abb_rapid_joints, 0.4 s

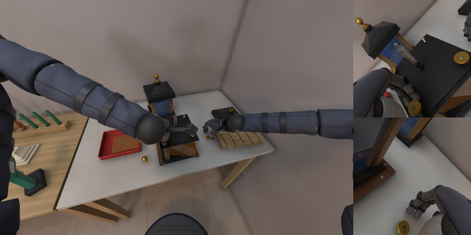R joints 97 48 -126 106 49 -31 58, 547 -186 38, 0 1 -100, 89 45 1, 37, tips 15 21 124, 24 73 125, 6 73 125, -9 40 66, -21 39 60. L joints 120 22 -118 133 64 -73 117, 415 47 180, 0 0 -100, -100 -1 0, 18, tips 15 -30 124, 24 -63 125, 6 -63 124, -10 -42 56, -22 -42 51. Torso joints 696. Base. Head 0 45. Camera 131 0 590, 71 0 -70, 0 -100 0
T_ROB_R: MoveAbsJ [96.8,48.4,-125.8,106.1,49.4,-31.1,57.5], vmax, fine, tool0;
T_ROB_R: g_MoveTo 37.1;
T_ROB_R: Set_thumb [14.7,20.6,123.9];
T_ROB_R: Set_index [24.0,72.8,125.4];
T_ROB_R: Set_middle [6.0,72.6,125.0];
T_ROB_R: Set_ring [-9.5,40.0,65.7];
T_ROB_R: Set_little [-21.2,38.8,59.6];
T_ROB_L: MoveAbsJ [120.5,21.6,-118.5,133.1,63.8,-72.7,117.5], vmax, fine, tool0;
T_ROB_L: g_MoveTo 18.1;
T_ROB_L: Set_thumb [15.3,-29.9,123.8];
T_ROB_L: Set_index [23.5,-63.1,124.9];
T_ROB_L: Set_middle [5.8,-62.8,124.0];
T_ROB_L: Set_ring [-10.2,-41.6,56.5];
T_ROB_L: Set_little [-21.8,-41.5,51.0];
Set_torso [696.1];
Set_base [0.0,0.0,0.0];
Set_head [0.0,44.8];

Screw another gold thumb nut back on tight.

T_ROB_R: MoveAbsJ [96.8,48.4,-125.9,106.0,49.4,-31.0,57.5], vmax, fine, tool0;
T_ROB_R: g_MoveTo 37.0;
T_ROB_R: Set_thumb [14.8,20.4,123.9];
T_ROB_R: Set_middle [6.8,72.9,124.9];
T_ROB_R: Set_ring [-9.5,40.0,65.8];
T_ROB_R: Set_little [-20.5,38.9,59.1];
T_ROB_L: MoveAbsJ [123.6,34.9,-126.7,131.9,62.5,-38.5,67.2], vmax, fine, tool0;
T_ROB_L: g_MoveTo 2.5;
T_ROB_L: Set_thumb [16.2,-55.3,113.8];
T_ROB_L: Set_index [22.0,-49.8,120.9];
T_ROB_L: Set_middle [5.8,-52.7,120.1];
T_ROB_L: Set_ring [-10.4,-42.9,55.8];
T_ROB_L: Set_little [-21.2,-40.8,51.5];
Set_head [0.1,44.9];
